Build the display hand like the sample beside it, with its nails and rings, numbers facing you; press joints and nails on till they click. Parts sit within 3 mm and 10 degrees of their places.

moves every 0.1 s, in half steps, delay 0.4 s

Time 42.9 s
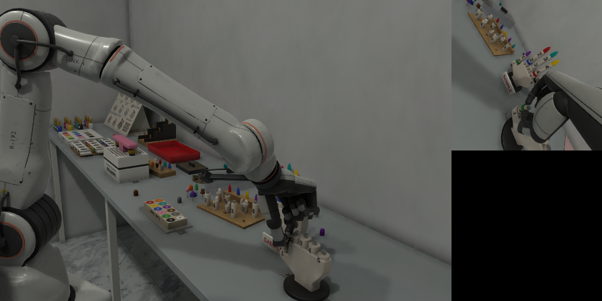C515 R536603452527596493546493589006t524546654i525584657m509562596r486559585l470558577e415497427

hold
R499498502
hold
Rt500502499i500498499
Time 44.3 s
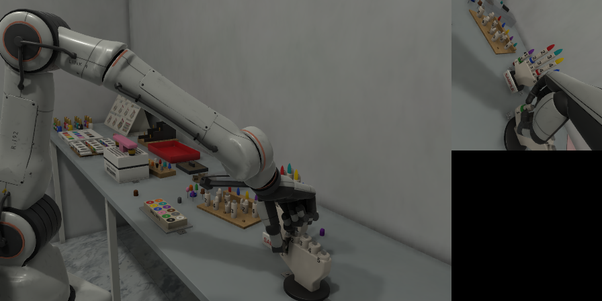C515 R536606452527596493546493589011t524543655i525588657m509562597r486559586l470557578e417498427

hold
Rm499500501l500499502
Rl500499501
Rl500499501
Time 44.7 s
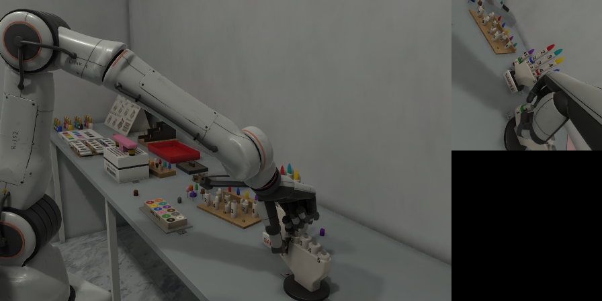C515 R536606452527596493546493589015t524541655i524592657m509561605r486557593l469557582e417498427

R500496500m500501501
R500484500
R499470502
R494456508
R487446520
R479444540500498503500
R470446558502498504500
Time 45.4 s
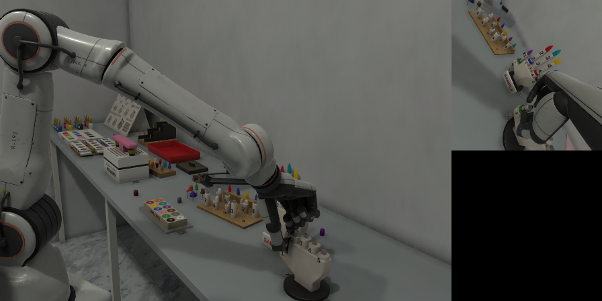C515 R536604452527596493546493589015t524541655i524593657m509562605r486557594l469556584e416497427

R458444577502498507500
R452442589502496507500
R448452596504496508500
R448464596504496508500
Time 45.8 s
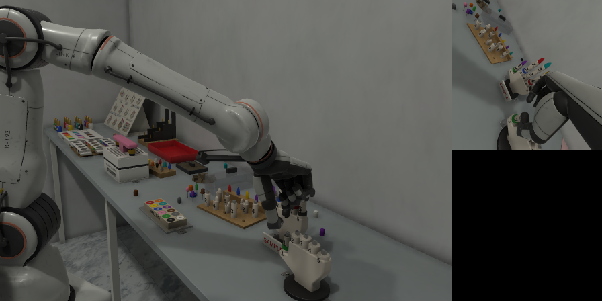C515 R533592458526596494545494589015t524541655i524593657m509562606r486557594l469556584e410497427

R468482561
R488494521503498502500
R500500500
hold
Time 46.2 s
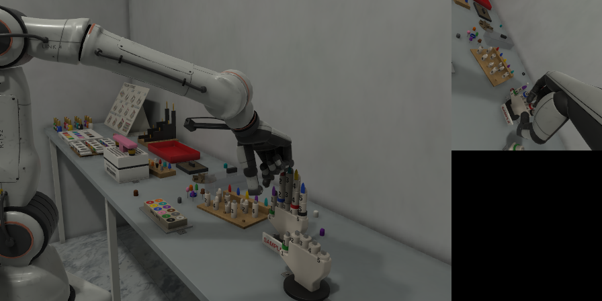C515 R522582478521598496544495590015t524541655i524593657m509562606r486557594l469556584e402496427

hold
hold
hold
R500502497
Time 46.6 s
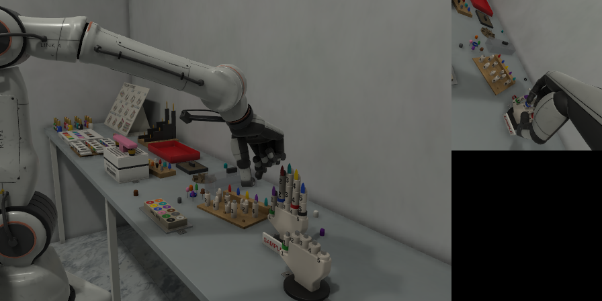C515 R519580483520598497543494590015t524541655i524593657m509562606r486557594l469556584e400496427

hold
hold
hold
Rt500499501i499501502
Rt500491511i497512513
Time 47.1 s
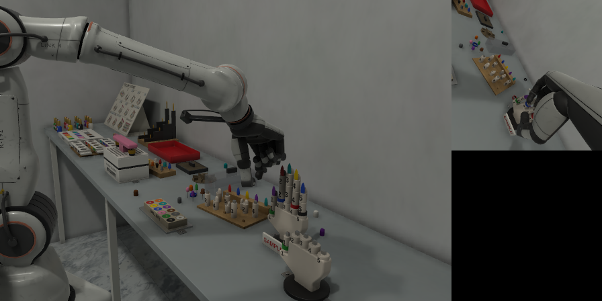C515 R519580483519598497543494590015t524541655i524593657m509562606r486557594l469556584e400496427

Rt499471522i496533521
Rt500458520i496546515
Rt498456507i501538504
Rt498472499i502520498
hold
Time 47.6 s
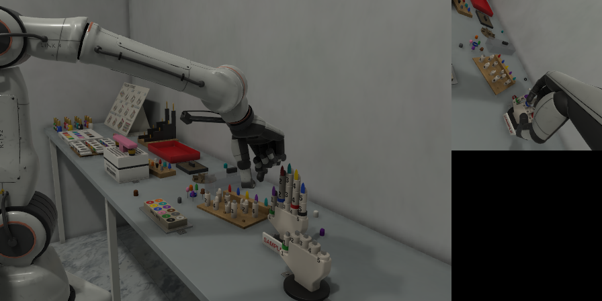C515 R519580483519598497543494590026t524535662i522602667m509562606r486557594l469556584e400496427

Rt499496499
hold
hold
hold
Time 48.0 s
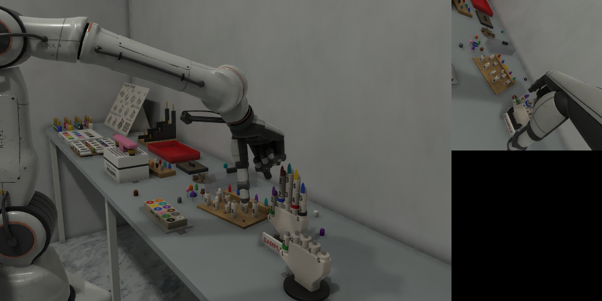C515 R519580483519598497543494590097t522486676i521648676m509562606r486557594l469556584e400496427

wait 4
R492500514t500511502i500489502
R482502529500500503500t500517502i500483502
R472508549500498503500t500515501i500485501
R464512566502498504500t500510500i500489500
R453514587502496507500t500510500i500489500
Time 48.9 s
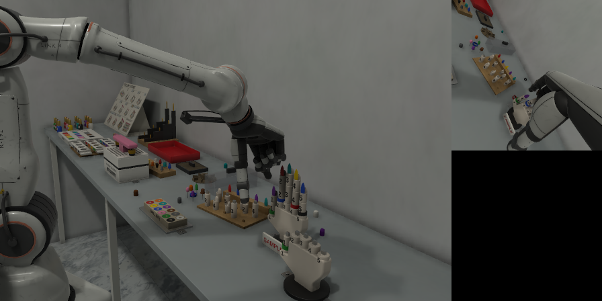C515 R519580483519598497543494590099t521485675i521648676m509562606r486557594l469556584e400496427

R446516600503496510500t500512500i500489500
R444516606504496511500t500510500i500489500
R442516607507494511500t500509500i500489500
R443518610507494511500t500509500i500489500
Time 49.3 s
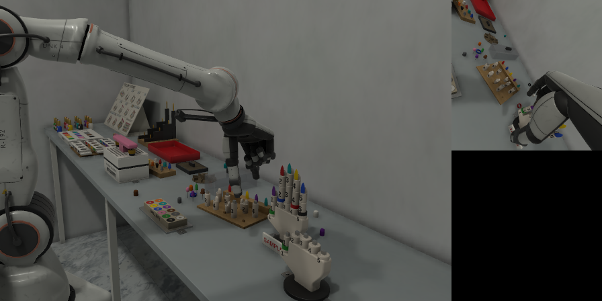C515 R512583496516599498542495591070t522503677i522627678m509562606r486557594l469556584e400496427

R444518606505496509500t500509500i500488500
R448516596505496509500t500509500i500487500
R452514585507496508500t500510500i500487500
R467518563t500510500i500487500
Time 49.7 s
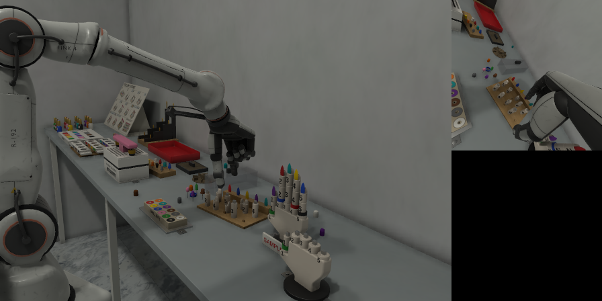C515 R500587519508600500539497592049t522517677i522612678m509562606r486557594l469556584e404496430

R478522541505500504500t499511500i500486500
R487526520503500502500t500512500i500493500
R494526508t500512499i500493499
R500516500t500512499
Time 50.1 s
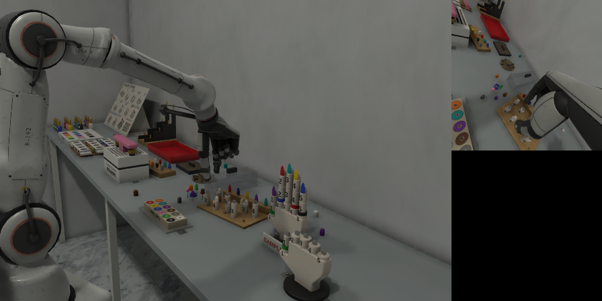C515 R489591540503600502536497593029t522529677i522597679m509562606r486557594l469556584e409497436

Rt501510497i502485496m500500498r500501498l501500499
Rt500499500i500499500m500499500r499500500l501500501
Rt500501501
R498498499t501513496i502490496m500500498r500500499l500500499
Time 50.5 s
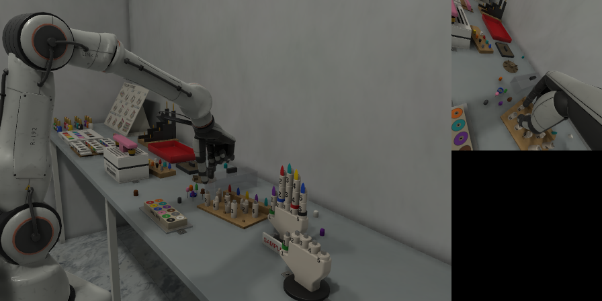C515 R486596544501600503536497593009t522543677i522585678m509562606r486557594l469556584e412498440

Rt500500501i500503501m500501500r500501500l501500500
R498504499t499493501i498511501l500500501
R497514498m500500501r500500501l500500501
R495524496502498501500
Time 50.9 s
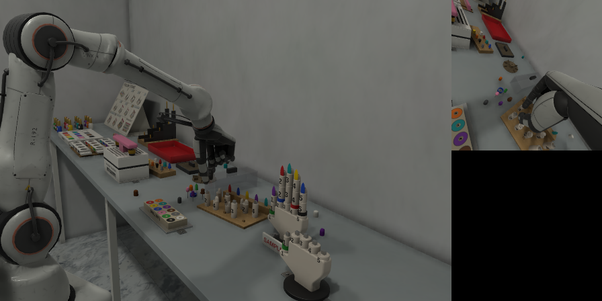C515 R486597544501600503536496593002t522548676i523581677m509562606r486557594l470556585e412498440

R495532496m500499500
R497536498
R498534499
R498532499
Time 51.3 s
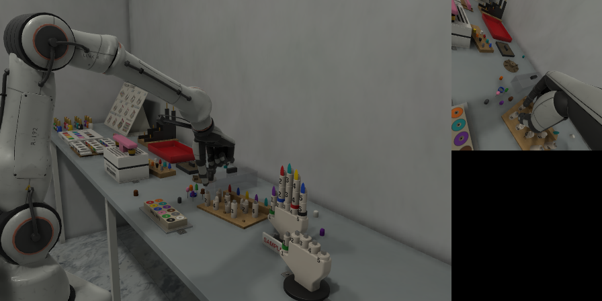C515 R486598544501600503536496593007t521546676i522587677m509563606r486557594l470556585e412498440

R500530497
R500524497t500505500i500497501
R498514499i501497501m499500500
R498506499t500505500i501496500
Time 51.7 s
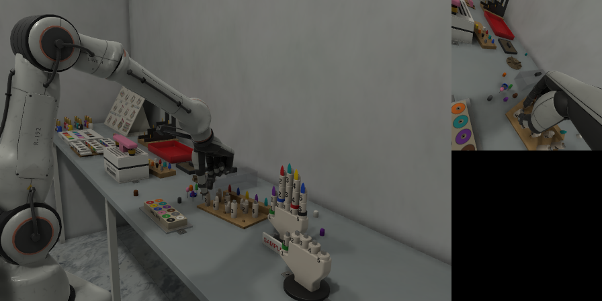C515 R485606544501600504536496593009t521544677i522588678m509562606r486557594l470556585e414498442

Rt500504500i501494500
R500500497t500502499i500496499m501500499
Rt501509497i501489496m501500496r500500497l501500497
Rt502517494i502483493m501499495r500500496
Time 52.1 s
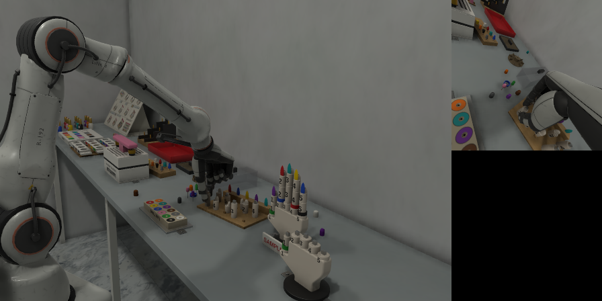C515 R485611544501600504536496593005t521548677i522587679m509562606r486557594l470556585e416499444

R498490499t502520493i503482493m500500495r500500496l501501496
R500474500m500500495r500500496l501501496
R503456492t502519494m500500495r500500496
R509446482i503482494m500500496r500501496l501501497
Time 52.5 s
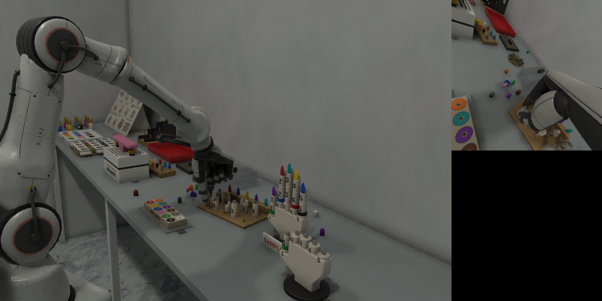C515 R485611544501600504536496593002t521549676i522583678m509562603r486557592l470556583e416499444

R520444465m500500496r500501496l500501497
R531450443500502500500m500500496r500501496l500501497
R543450422500504500500m500500496r499501496l500501497
R552444404500504500500m500500496r499501496l500501497
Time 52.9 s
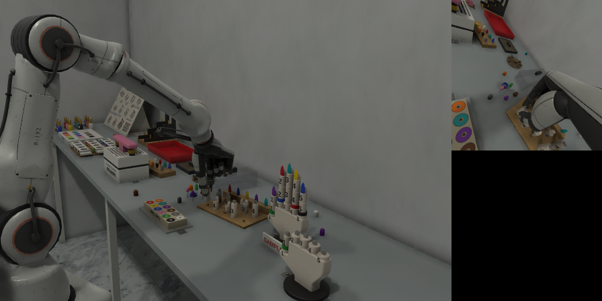C515 R486605543501600504536496593001t521550676i523583678m509562597r486557587l470557579e414498442

R556438394499506502500
R558438393497506500500m500501497r500502498l500501498
R558444393497506500500
R560448390497508500500
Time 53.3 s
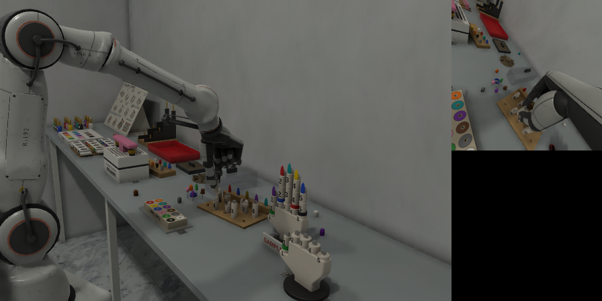C515 R493594529502600505537495593001t521550676i523583678m509562592r486558582l470558575e409497435

R562456386496508502500
R564470385496508502500
R565480383497508500500
R563484382497508500500
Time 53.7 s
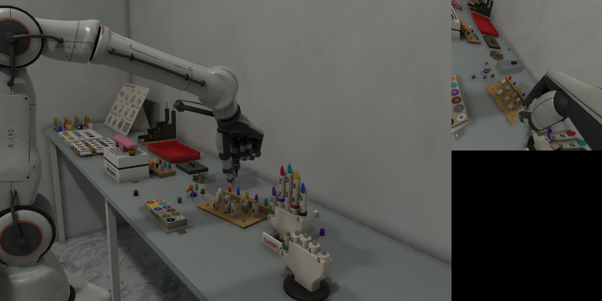C515 R506581506502600506542494591002t521550676i523583678m509563589r486560580l469560572e405496429

R565484381497506500500
R565486383497506500500
R559488391497506500500
R551490405497506500500
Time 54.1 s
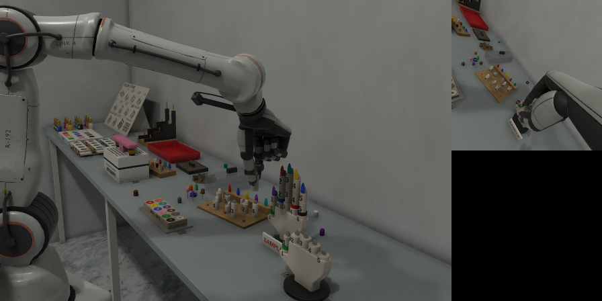C515 R520574481502600505547494588002t521550676i523583678m509563589r486560580l469560572e407496429

R540500425
R530514445497502500500
R520524465
R509528482
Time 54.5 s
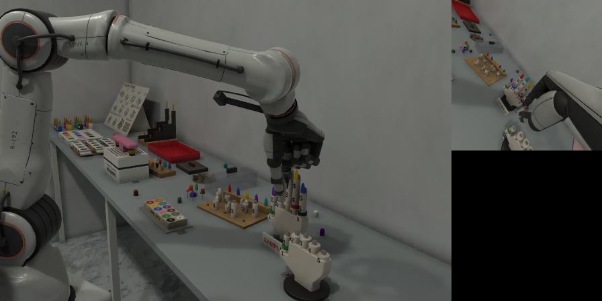C515 R533571457502600505551495586002t521550676i523583678m509563589r486560580l469560572e416497427

R502522494
R498512499
hold
hold
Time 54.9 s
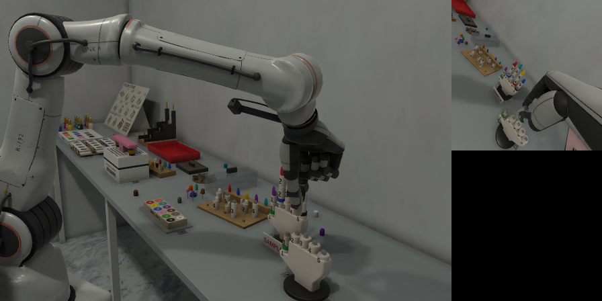C515 R539575446501600504552496585002t521550676i523583678m509563589r486560580l469560572e423499424

R499498502
hold
hold
R499498502
hold
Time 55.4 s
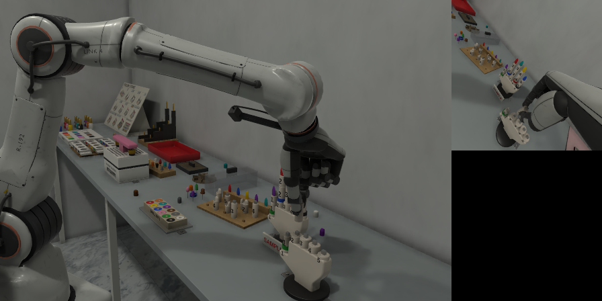C515 R539577446502600504552496585002t521550676i523583678m509563589r486560580l469560572e424499424

hold
R497498500
hold
R497500500
R498508499500502500500
R497516498
R497520498
R498520499498500499500
R499514502
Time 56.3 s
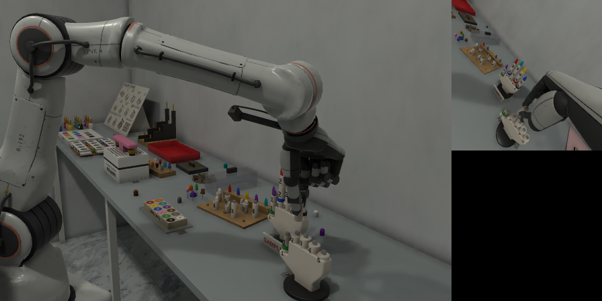C515 R539577446502600504552496585002t521550676i523583678m509563589r486560580l469560572e424499424

R499510502t503519494m500501500r499501499
R497508500
R497508500
R500506500
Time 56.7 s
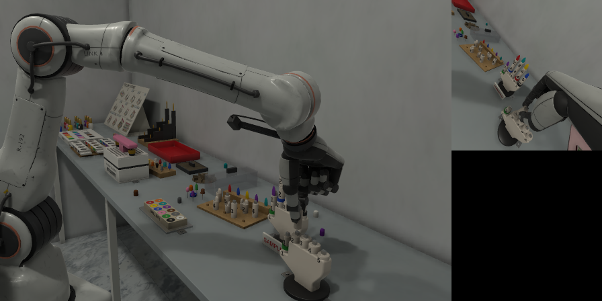C515 R539582445502600503553496585002t521550676i523583678m509563589r486560580l469560572e424499424

R500506500
R497506500
R497504500
hold
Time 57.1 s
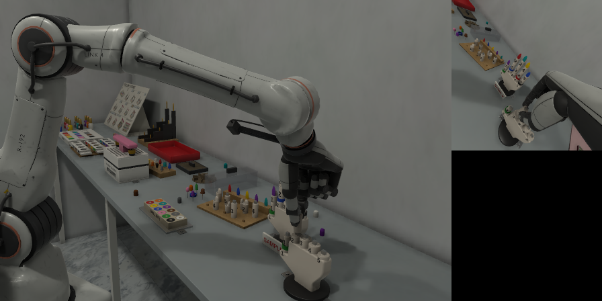C515 R539584446502600503553496585002t521550676i523583678m510564589r485561579l469560572e424499424

hold
R498508499t504527490i504474490r500501500
R498512499t505528489i505472489
R498516499t505529489i505471488
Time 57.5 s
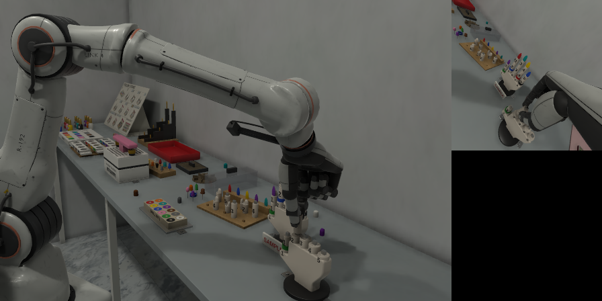C515 R539584446502600503553496585002t521550676i523583678m510564589r485561579l469560572e424499424

R498518499t504529489
R498520499
R498524499
R497526498
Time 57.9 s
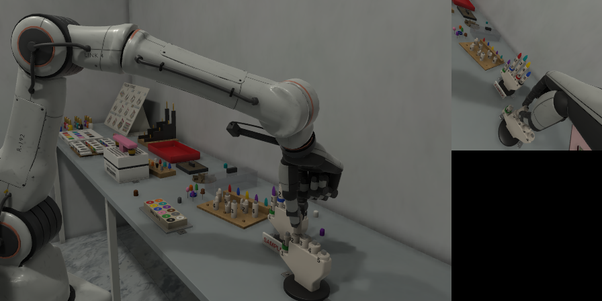C515 R539584446502600503553496585001t522551676i525583678m510564589r486561579l469560572e425499424

R497524498
hold
hold
R498518499
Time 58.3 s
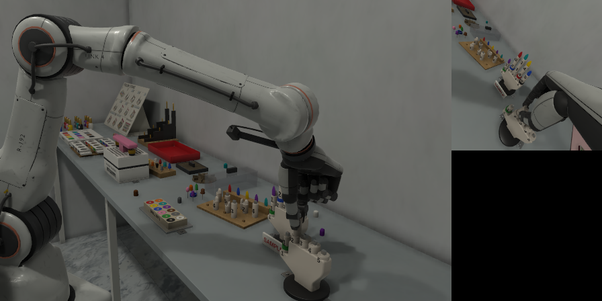C515 R539586446502600504553496585001t521551676i522583678m510564589r486561579l469560572e425500424

R498512499
R498506499
R498500499
hold
hold
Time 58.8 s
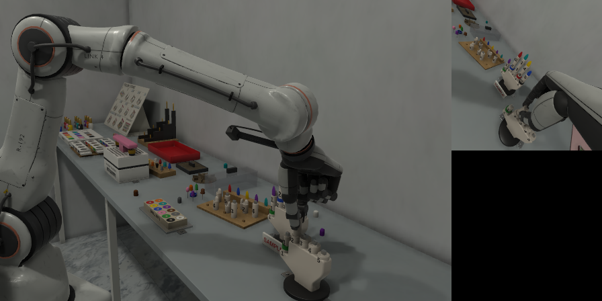C515 R539586446503600504553496585001t521551676i522583678m510564589r486561579l469560572e425500424

Rt502521492i503482493
Rt501508499i501496500m500499502
Rt500481504i498527504m499498507r500498503l501499502
Rt498456504i497547502m499498511r500496505l502497504
Rt500442500i498559496m499499512r500497511l501498506
R499498502t501454496i501538494r500498510l501498509
Rt501474495m500500506
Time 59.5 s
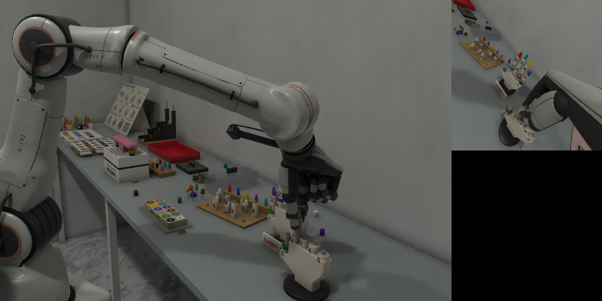C515 R539586446502600503553496585002t521551676i522584678m510564589r486561579l469560572e425500424

Rm500500503r500500503l500499505
Rt500496499r500500502
hold
hold
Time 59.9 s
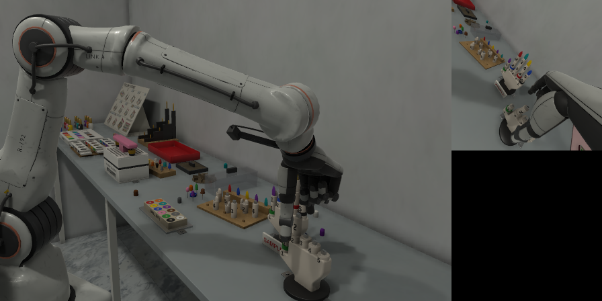C515 R539586445502600503553496585086t521495678i520644677m508562603r486557590l470557579e425500424

hold
hold
hold
hold
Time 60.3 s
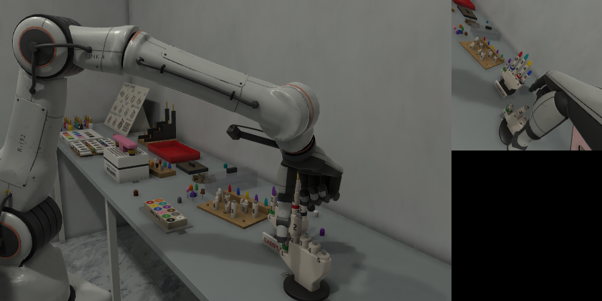C515 R539586445502600503553496585099t521484675i521648676m508562605r486557594l469556584e425500424

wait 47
R500496500
R500482500
R497468500t500504501i500490502
R495450506t500510501i500485502
R492440514t500514501i500483501
R483432532498502499500t500512501i500487500
R471432551497502498500i500488500
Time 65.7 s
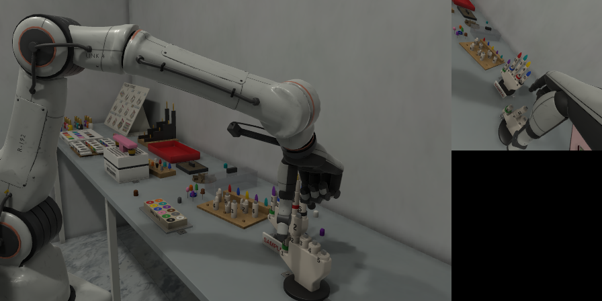C515 R539583445502600503553496585099t521484675i521648676m508562606r486557594l469556584e425500424

R459438572496502495500i500487500
R450448588495504494500t500502498i500487498
R443468600493506492500t500508499i500487490
R441484606493506489500t500510500i501488482
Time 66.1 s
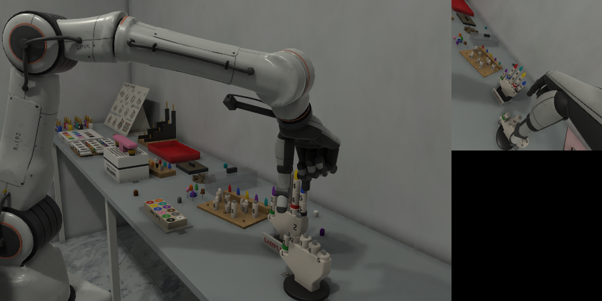C515 R536571450503600503554497584072t522500679i521627678m508562606r486557594l469556584e420498425

R438506609494506488500t500511500i502489482
R437522611494506488500t500512500i502490490
R437534611493506489500t500510498i501491497
R437538611491506488500t500510493i500497499
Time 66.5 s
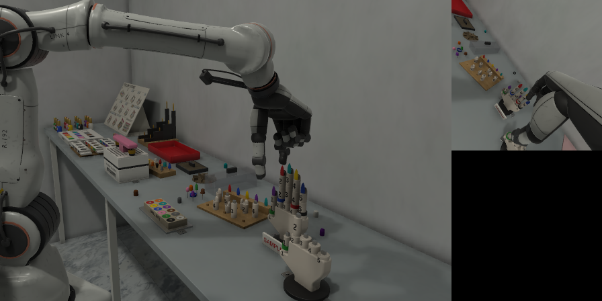C515 R526561470508600497557498582057t522506677i522608671m508562606r486557594l469556584e406496428

R440540608493504487500t501511485i501497499
R439540605494504488500t501512480
R439542605494506488500t501510485i500498500
R441542606494506488500t502509493
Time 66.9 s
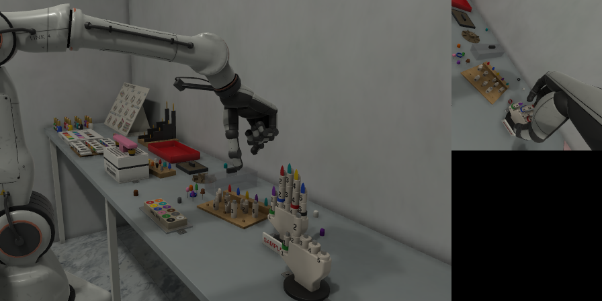C515 R513567494516598490561499579037t522520676i524595657m508562605r486557594l469556584e395496425

R440542608493506489500t499498503i500498499
R438542609493506489500t500505502i502489496m500500497r500501497l501500498
R440542610494506488500t500497499i500499500m501500500r500501500l501500500
R441542609494506488500t501504497m500500501r500500501
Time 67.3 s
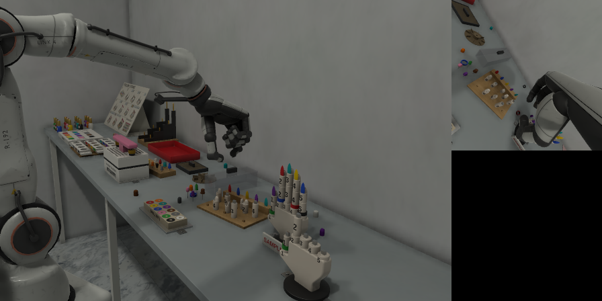C515 R500575516524595482565498576021t523535655i524594656m509562605r486557594l469556584e397496424

R441542606495506491500t501503498
R440542608495504491500
R446538600496504492500
R450536590495504494500
